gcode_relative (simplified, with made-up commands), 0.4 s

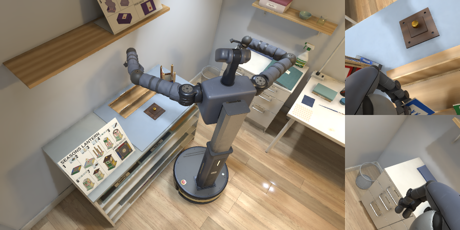R 560 -351 318, -1 0 -100, 91 -42 -1, 26, tips 15 26 124, 24 67 125, 6 68 125, -10 40 66, -21 39 59. L 563 491 202, 24 33 -91, 51 75 41, 0, tips 14 -42 124, 23 -52 126, 6 -53 125, -10 -42 56, -22 -42 51. Base. Camera -753 531 1415, 58 -16 -79, -22 -98 4

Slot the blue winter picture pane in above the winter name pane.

T1 G91 G1 X0.0 Y0.0 Z0.0 A0.0 B0.0 C0.0 S25.9
T2 G91 G1 X-2.2 Y-63.0 Z38.9 A-5.9 B2.5 C26.7 S0.0
